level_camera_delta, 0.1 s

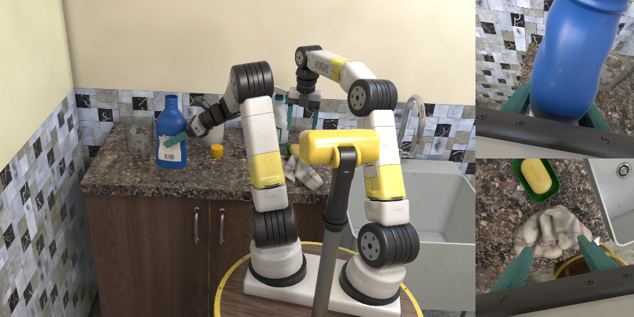R 255 753 1563, 0 100 0, 97 0 -23, 75. L -208 804 1540, -82 56 9, 14 5 99, 61. Camera 947, 2 49 87, 100 -4 0

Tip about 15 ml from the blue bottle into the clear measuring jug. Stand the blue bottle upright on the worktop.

R500500500 L522525506505498499492
